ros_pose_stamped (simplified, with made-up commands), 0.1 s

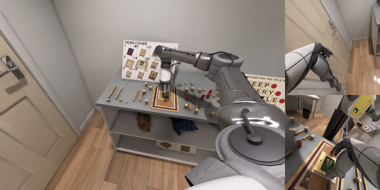R 565 -466 50, -8 -6 -100, -75 66 2, 62, tips 12 11 134, 26 90 136, 7 90 135, -11 43 71. L 424 499 301, 0 0 -100, -100 0 0, 104, tips 9 10 133, 25 -112 135, 7 -113 135, -11 -113 131. Base. Head -29 41. Camera 128 -40 537, 66 -36 -66, -48 -88 0
right_pose: {position: {x: 0.5650, y: -0.4665, z: 0.0505}, orientation: {x: 0.414, y: -0.909, z: 0.009, w: 0.047}}
right_gripper: {position: 0.0622}
right_thumb: {thumb_x: 0.0122, thumb_y: 0.0115, thumb_z: 0.1339}
right_index: {index_x: 0.0256, index_y: 0.0897, index_z: 0.1356}
right_middle: {middle_x: 0.0067, middle_y: 0.0901, middle_z: 0.1352}
right_ring: {ring_x: -0.0105, ring_y: 0.0435, ring_z: 0.0711}
left_pose: {position: {x: 0.4242, y: 0.4988, z: 0.3014}, orientation: {x: 0.707, y: -0.707, z: 0.000, w: 0.001}}
left_gripper: {position: 0.1037}
left_thumb: {thumb_x: 0.0088, thumb_y: 0.0099, thumb_z: 0.1331}
left_index: {index_x: 0.0249, index_y: -0.1125, index_z: 0.1348}
left_middle: {middle_x: 0.0065, middle_y: -0.1126, middle_z: 0.1353}
left_ring: {ring_x: -0.0113, ring_y: -0.1132, ring_z: 0.1313}
base: {forward: 0.0000, left: 0.0000, turn_left: 0.000}
head: {pan: -0.503, tilt: 0.722}

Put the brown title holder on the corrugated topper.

right_pose: {position: {x: 0.5408, y: -0.4665, z: 0.0712}, orientation: {x: 0.413, y: -0.909, z: 0.008, w: 0.048}}
right_gripper: {position: 0.0629}
right_thumb: {thumb_x: 0.0116, thumb_y: 0.0111, thumb_z: 0.1338}
right_index: {index_x: 0.0258, index_y: 0.0896, index_z: 0.1353}
right_middle: {middle_x: 0.0067, middle_y: 0.0902, middle_z: 0.1352}
right_ring: {ring_x: -0.0105, ring_y: 0.0437, ring_z: 0.0710}
left_pose: {position: {x: 0.4241, y: 0.4988, z: 0.3014}, orientation: {x: 0.707, y: -0.707, z: 0.000, w: 0.001}}
